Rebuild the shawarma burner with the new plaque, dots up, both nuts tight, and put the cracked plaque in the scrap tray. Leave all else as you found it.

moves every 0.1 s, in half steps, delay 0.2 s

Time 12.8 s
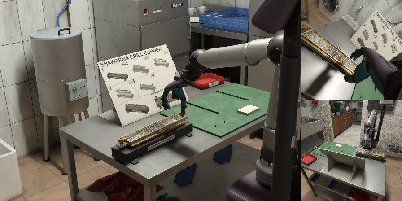C521 R515652621501600500425500566062t515508624i524585626m506585625r490540566l478539560e592578540

R405512460498492501500e409522465
R419512465498494501500e431518480
R449508478e462510495
R474504488
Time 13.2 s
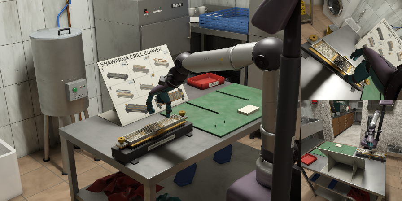C521 R500654615500600500422500563062t515508624i524585626m506585625r490540566l479539560e579580535

hold
hold
hold
hold
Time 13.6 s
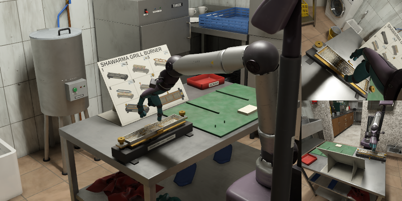C521 R493655612500600500421500562062t515508624i524585626m506585625r490540566l479539560e575581534

hold
hold
hold
R504498501
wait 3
R499498496500498500500t500502500m500499500
R480500480500490500500t500512500i500489500m500488500e497500503
R453502458500482500500t500512500e493500509
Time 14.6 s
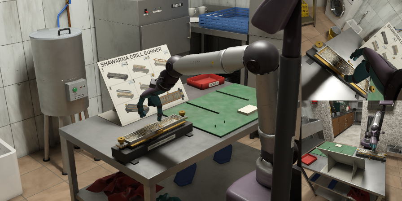C521 R493655612500600500421500561062t515508624i524585626m506585625r490540566l479539560e575581535

R424506436500470500500t500511500i500489500m500490500e488500519
R403508420500464500500t501514498i499494499m500494499r500500499l500500499e484500531
R396512412501460502500t500501500i500497500m500498500r499500500l501500500e482500545
R413510423501466502500t501514497i499491498m500491498r500500499l500500499e486500543
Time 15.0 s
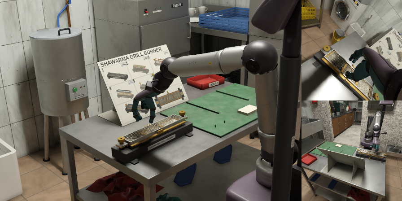C521 R485656605501600500415501553037t515521624i524573626m506573625r490540566l478539560e574581536

R445506448t499496501i501500500m500500501r500500501l500500501e492500531
Rm500502501
hold
hold
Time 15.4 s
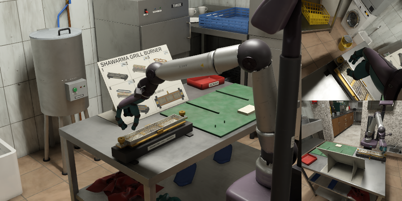C521 R472657595501600500408500538026t516528624i523568625m506568625r490540566l478539560e571581542

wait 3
R502496499
R501494497501498502500
R498490494501496504500
R494484489500494506500e504498494
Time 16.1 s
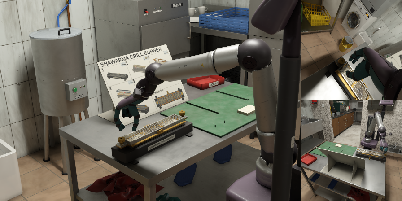C521 R472657594500600500407500538034t515523625i524571625m506571626r490540567l478539560e571581542

R490480484502492510500e507498489
R487472481502492512500e508498487
R486468479503490514500e512498485
R483460476504488518500e515498484
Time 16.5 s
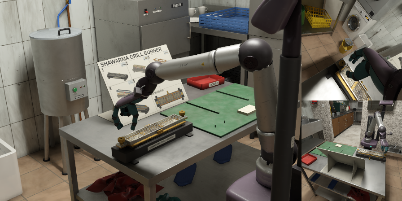C521 R470655592497600501406497535034t515522625i524571625m506571626r490540567l478539560e572581542

R482454473505486519500e519496482
R480446469506486523500e522496484
R480440467507486525500e524496483
R480434467508484527500e526496484
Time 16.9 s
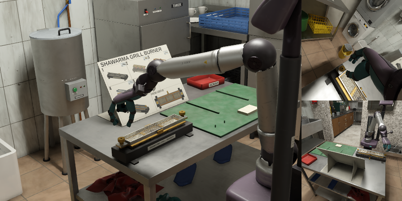C521 R467649589488599503405488528034t515522625i524571625m506571626r490540567l478539560e574581539

R480428467508484529500e528496483
R480422469508486533500e531496487
R483418470509486535500e534496488
R486414473509488535500e536496489
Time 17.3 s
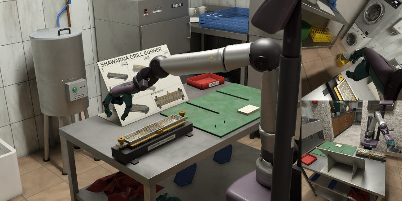C521 R463639584474596505406473520034t515522625i524571625m506571626r490540567l478539560e578580537

R489410476511490536500e538496493
R493406481509492537500e538494495
R497406486509496537500e540494498
R500408494509498535500e539494503
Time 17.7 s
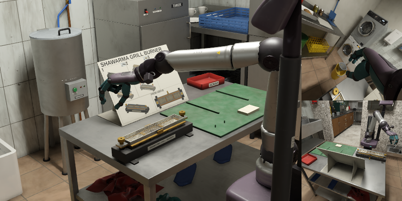C521 R459626580456589508411455512034t515522625i524571625m506571626r490540567l478539560e584579535

R504414501509500535500e539496507
R507418508506504534500e538496512
R512426515505506532500e535496515
R515434522504510528500e535496519
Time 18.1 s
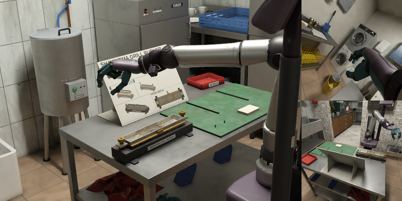C521 R458611579440579511421439508034t515522625i524571625m506571626r490540567l478539560e590578535

R517446530502512523500e532496523
R517458534501514519500e527496526
R516472539499516515500e523496528
R515484541497516510500e519496529
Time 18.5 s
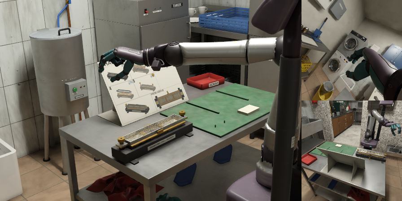C521 R459602581430570515431428510034t515522625i524571625m506571626r490540567l478539560e595578537

R516498543496518506500e515496529
R513510542494516500500e510498528
R512524540492516496500e506498528
R509536537493514492500e501498527
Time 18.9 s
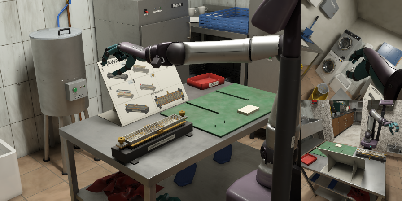C521 R462598589427565521437424517034t515522625i524571625m506571626r490540567l478539560e598577541

R509546531491514488500e497498527
R507554525492512484500
R507562519491510482500
R505566513492508479500
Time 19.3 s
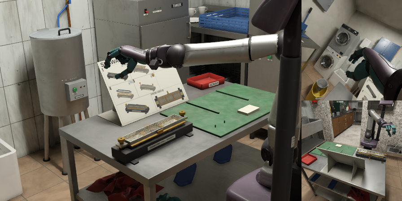C521 R463604594432569524436428525034t515522625i524571625m506571626r490540567l478539560e599577546

R505568509492504477500
R505568502492502477500
R505566496492500477500e485500512
R505566492492498477500
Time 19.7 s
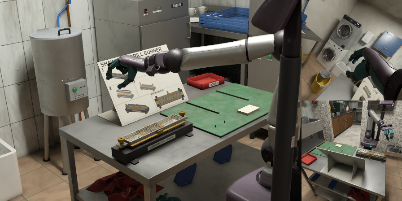C521 R464615596440577523430436531034t515522625i524571625m506571626r490540567l478539560e597577549

R503564486492498477500
R504566482492496477500
R504558482494496479500e484500502
R506550481496496482500e485500499
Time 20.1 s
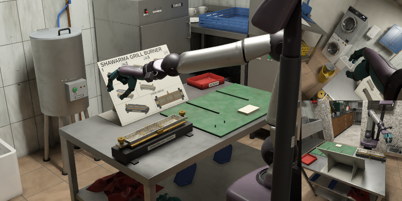C521 R464625595450584520423446533034t515522625i524571625m506571626r490540567l478539560e595577551

R506544481496494484500e486500497
R506538481495494487500
R505532485496494489500
R503526486497496491500
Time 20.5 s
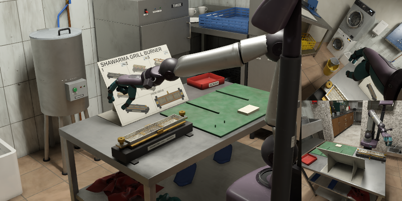C521 R465633592458589516417455533034t515522625i524571625m506571626r490540567l478539560e593577551

R505520490497496492500
R503514490498498494500
R504508494499498496500
R503504497
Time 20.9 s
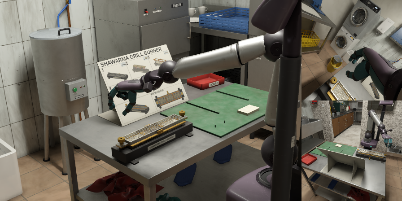C521 R465638590462591514414460531034t515522625i524571625m506571626r490540567l478539560e591577552

hold
hold
hold
R501504497496514489500
R499508498491528480500
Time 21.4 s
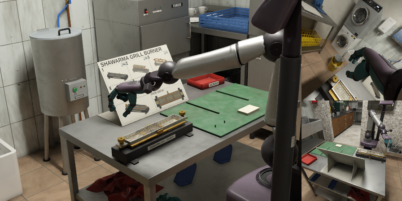C521 R466639589463592513413461531034t515522625i524571625m506571626r490540567l478539560e591577552

R496514499485544471500e455506493
R495516504485556469500
R495518504482566468500
R497520503479574471500
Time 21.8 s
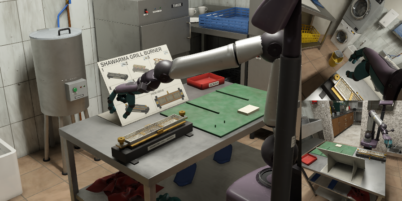C521 R466640589472595512414470541034t515522625i524571625m506571626r490540567l478539560e588577552

R499524504475580473500
R499528504475582477500
R501530502479586484500
R500532500487588492500
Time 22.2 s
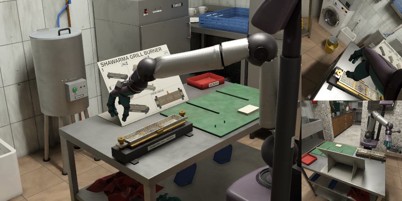C521 R465644589492599508432489572034t515522625i524571625m506571626r490540567l478539560e576579551

R502532499495590498500
R502532499499590498500
R502532499502590499500
R502532499502588499500
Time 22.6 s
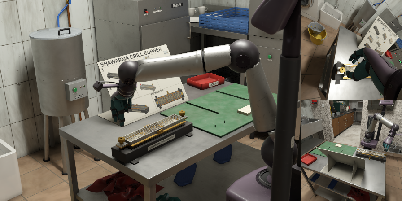C521 R465648589500600500466500594034t515522625i524571625m506571626r490540567l478539560e563584549

R504530499500584500500
R504530499500580500500
R504528499500574500500
R502526499500568500500
